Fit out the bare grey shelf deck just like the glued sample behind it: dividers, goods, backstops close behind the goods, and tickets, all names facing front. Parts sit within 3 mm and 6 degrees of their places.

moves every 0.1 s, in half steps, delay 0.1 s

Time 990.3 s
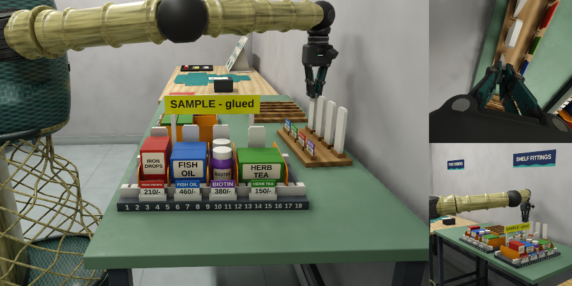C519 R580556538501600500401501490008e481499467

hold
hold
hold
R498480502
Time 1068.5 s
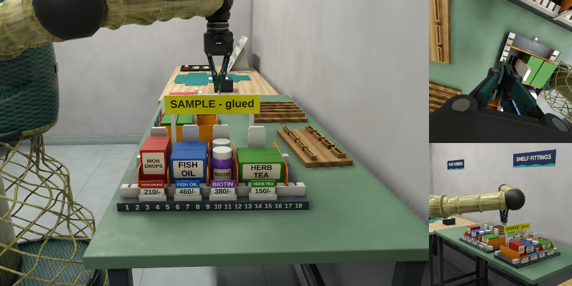C519 R499546516501600499400501493002e436493413

R373500497e456508457
R373506497501502504500e457508463
R375518496e457512463
R385532495499502504500e464516468
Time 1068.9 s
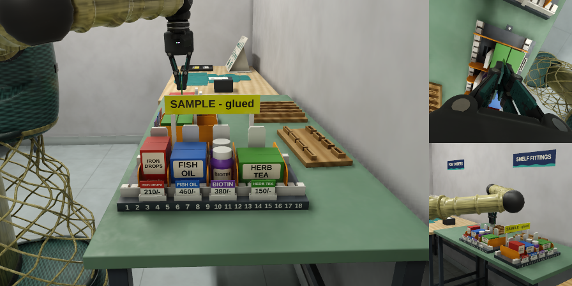C519 R471546515502600500400502495002e426495404

R411550497e475520478
R439566501e484524484
R469582502
R490588501
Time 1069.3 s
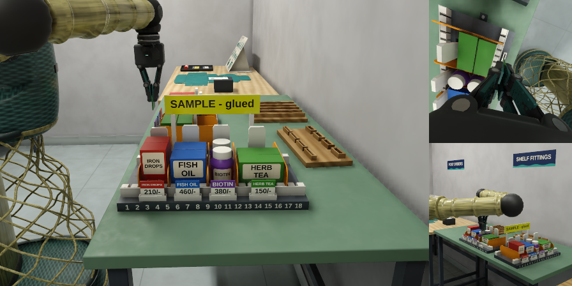C519 R452556515500600499400500496002e420499399

R498576500
R498556500
R498528500
R498510500500500498500
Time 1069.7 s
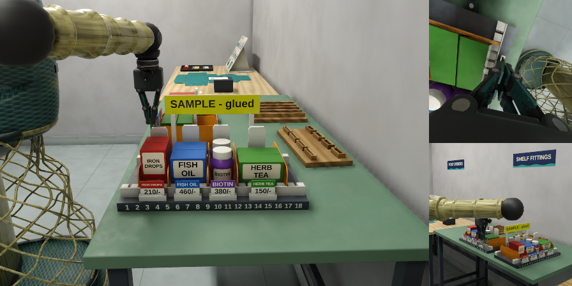C519 R450572514499600499400499496002e421503399

hold
R500500502
hold
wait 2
R501504504500502500500
